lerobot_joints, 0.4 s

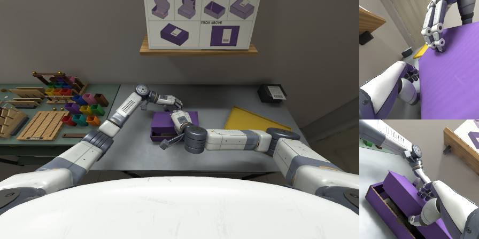R joints 44 28 -83 130 -4 -84 71, 421 17 910, 29 10 -95, 89 33 31, 61, tips 16 6 125, 21 82 125, 4 81 125, -13 80 121, -27 79 109. L joints 39 19 -39 66 97 -73 -69, 545 23 842, -16 -42 -89, -8 91 -42, 37, tips 15 -21 124, 20 -73 125, 4 -74 125, -12 -74 121, -28 -77 109. Torso joints 729. Base. Head 0 57. Camera 119 0 1427, 54 0 -84, 0 -100 0
{"right_j1.pos": 43.9, "right_j2.pos": 28.1, "right_j3.pos": -83.2, "right_j4.pos": 129.8, "right_j5.pos": -4.2, "right_j6.pos": -84.4, "right_j7.pos": 70.6, "right_grip.pos": 63, "right_thumb_x.pos": 16.5, "right_thumb_y.pos": 6.2, "right_thumb_z.pos": 124.7, "right_index_x.pos": 21.3, "right_index_y.pos": 82.1, "right_index_z.pos": 125.4, "right_middle_x.pos": 4.4, "right_middle_y.pos": 81.4, "right_middle_z.pos": 125.3, "right_ring_x.pos": -12.8, "right_ring_y.pos": 80.2, "right_ring_z.pos": 121.2, "right_little_x.pos": -27.1, "right_little_y.pos": 78.7, "right_little_z.pos": 109.4, "left_j1.pos": 38.8, "left_j2.pos": 18.9, "left_j3.pos": -39.3, "left_j4.pos": 66.3, "left_j5.pos": 97.3, "left_j6.pos": -72.7, "left_j7.pos": -69.2, "left_grip.pos": 39, "left_thumb_x.pos": 14.7, "left_thumb_y.pos": -21.1, "left_thumb_z.pos": 123.6, "left_index_x.pos": 20.5, "left_index_y.pos": -73.0, "left_index_z.pos": 124.9, "left_middle_x.pos": 3.6, "left_middle_y.pos": -73.8, "left_middle_z.pos": 125.0, "left_ring_x.pos": -12.4, "left_ring_y.pos": -74.4, "left_ring_z.pos": 121.3, "left_little_x.pos": -27.8, "left_little_y.pos": -76.6, "left_little_z.pos": 108.9, "t1.pos": 729.3, "forward.pos": 0.0, "left.pos": 0.0, "turn_left.pos": 0.0, "pan.pos": -0.1, "tilt.pos": 57.3}

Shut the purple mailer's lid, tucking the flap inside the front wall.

{"right_j1.pos": 41.9, "right_j2.pos": 25.5, "right_j3.pos": -86.5, "right_j4.pos": 129.8, "right_j5.pos": -9.0, "right_j6.pos": -90.2, "right_j7.pos": 69.2, "right_grip.pos": 49, "right_thumb_x.pos": 14.1, "right_thumb_y.pos": 10.1, "right_thumb_z.pos": 124.8, "right_index_x.pos": 21.1, "right_index_y.pos": 82.7, "right_index_z.pos": 125.4, "right_middle_x.pos": 4.4, "right_middle_y.pos": 81.5, "right_middle_z.pos": 125.3, "right_ring_x.pos": -12.9, "right_ring_y.pos": 80.2, "right_ring_z.pos": 121.2, "right_little_x.pos": -27.1, "right_little_y.pos": 78.5, "right_little_z.pos": 109.4, "left_j1.pos": 38.8, "left_j2.pos": 19.0, "left_j3.pos": -39.3, "left_j4.pos": 66.6, "left_j5.pos": 97.3, "left_j6.pos": -72.7, "left_j7.pos": -68.9, "left_grip.pos": 39, "left_thumb_x.pos": 15.1, "left_thumb_y.pos": -20.4, "left_thumb_z.pos": 123.7, "left_index_x.pos": 20.7, "left_index_y.pos": -73.8, "left_index_z.pos": 125.0, "left_middle_x.pos": 3.6, "left_middle_y.pos": -73.0, "left_middle_z.pos": 124.9, "left_ring_x.pos": -12.3, "left_ring_y.pos": -74.0, "left_ring_z.pos": 121.3, "left_little_x.pos": -27.8, "left_little_y.pos": -76.6, "left_little_z.pos": 108.9, "t1.pos": 728.3, "forward.pos": 0.0, "left.pos": -0.1, "turn_left.pos": 0.0, "pan.pos": -0.1, "tilt.pos": 57.3}
